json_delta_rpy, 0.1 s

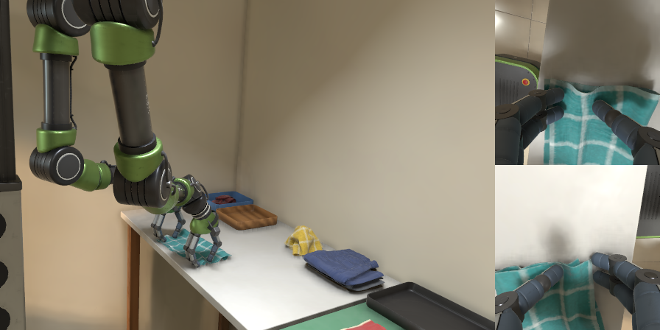R 456 131 818, 0 0 -100, -100 -7 0, 32, tips 0 -25 146, 12 24 147, -12 25 147. L 441 355 817, 0 0 -100, 99 13 0, 32, tips 0 26 145, 12 -23 146, -12 -23 146. Base. Camera -159 -983 1376, 55 81 -20, 83 -55 6

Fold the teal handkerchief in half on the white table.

{"right": {"position": {"x": -0.3, "y": 0.4, "z": -0.1}, "grip": 0.40, "thumb": {"thumb_x": 0.0, "thumb_y": -2.6, "thumb_z": 0.0}}, "left": {"position": {"x": -0.9, "y": 0.0, "z": 0.2}, "grip": 0.43, "thumb": {"thumb_x": 0.0, "thumb_y": 2.0, "thumb_z": -0.7}, "index": {"index_x": 0.0, "index_y": -2.7, "index_z": -0.8}, "middle": {"middle_x": 0.0, "middle_y": -2.3, "middle_z": -0.8}}}
